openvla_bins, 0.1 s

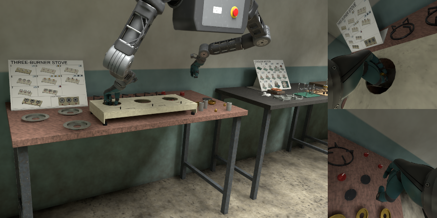R 206 -214 1948, -6 96 26, -25 -27 93, 16, tips 17 25 106, 17 69 107, 6 43 75, -10 41 66. L -290 -13 1578, -7 96 27, 87 19 -46, 6, tips 16 -35 124, 23 -55 125, 6 -57 125, -10 -40 58. Base. Camera 490, 6 -96 -27

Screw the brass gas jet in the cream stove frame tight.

128 128 128 128 128 128 42 128 128 128 128 128 128 128 128 128 128 128 128 128 128 128 125 165 139 0 128 128 128 128 128 128 128 128 128 128 128 128 128 128 128
